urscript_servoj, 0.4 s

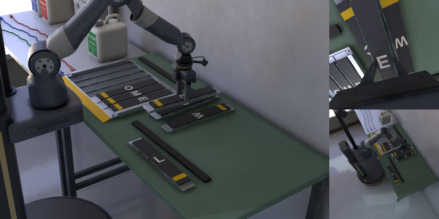R joints 22 53 72 0 54 -17, 551 -202 91, 0 -1 -100, -9 -100 1, 49. Torso joints 556. Base. Camera -513 -1577 1026, 50 71 -50, 82 -57 2
servoj([0.3872, 0.9256, 1.2624, -0.0086, 0.9506, -0.2888])
rq_move(140)
set_torso([0.556])
set_base([0.000, 0.000, 0.0000])

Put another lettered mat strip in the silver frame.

servoj([0.1788, 0.8428, 1.4306, -0.0064, 0.8688, -0.1035])
rq_move(163)
set_base([0.000, 0.000, 0.0001])
